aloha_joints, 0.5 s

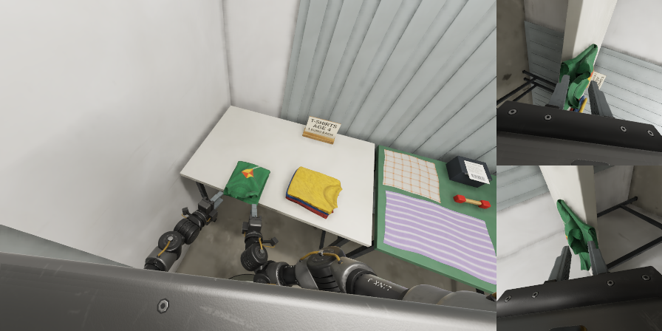R joints 24 -6 -122 48 75 -49 -27, 454 20 41, 95 9 -30, -31 9 -95, 29. L joints -8 10 -12 79 -13 4 -84, 497 175 40, 86 -40 -31, 30 -9 95, 34. Torso joints 914. Base. Head 6 54. Camera 123 8 821, 59 6 -81, 10 -99 0
[-0.140, 0.175, -0.211, 1.382, -0.228, 0.067, -1.465, 0.31, 0.424, -0.099, -2.137, 0.836, 1.314, -0.851, -0.471, 0.27, 0.914, 0.000, 0.000, 0.000, 0.104, 0.942]

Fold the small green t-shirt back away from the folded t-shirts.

[-0.092, 0.166, -0.218, 1.389, -0.232, -0.011, -1.446, 0.38, 0.487, -0.067, -2.062, 0.929, 1.237, -0.894, -0.475, 0.38, 0.914, 0.000, 0.000, 0.000, 0.103, 0.942]
